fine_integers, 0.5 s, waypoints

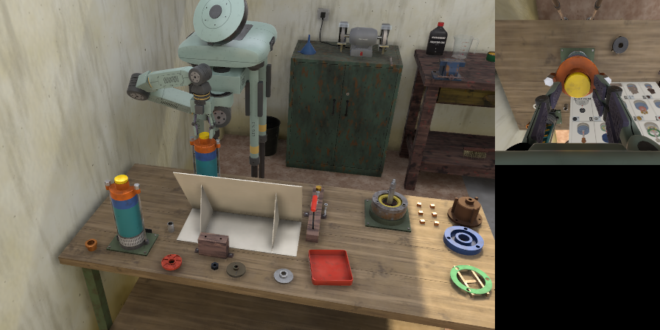R 451 0 312, 0 0 -100, 1 100 0, 55. Base. Camera 1956 509 1142, -83 -18 -53, -21 98 0
45130,-43,31196,-93,-31406,-11,5500,0,0,0

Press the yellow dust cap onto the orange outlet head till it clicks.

44278,1,33167,-79,-31393,-1,5689,-2,2,0
